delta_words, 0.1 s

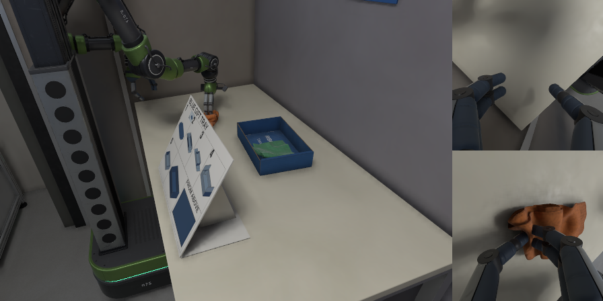R -101 593 1294, -7 91 -41, -14 -41 -90, 2, tips 0 -7 147, 12 13 147, -12 11 148. L -403 512 1370, 34 93 15, -59 34 -74, 66, tips 0 42 146, 12 -41 146, -12 -41 147. Base. Camera 625, -2 53 85, 100 4 0

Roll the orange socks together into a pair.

R left 1 up 9 near 8 tipaway 7 tipright 1 close 2t500521489i500484493m500483492 L right 0 tipaway 0 open 1t500500500i500500500m500500500 B500500500
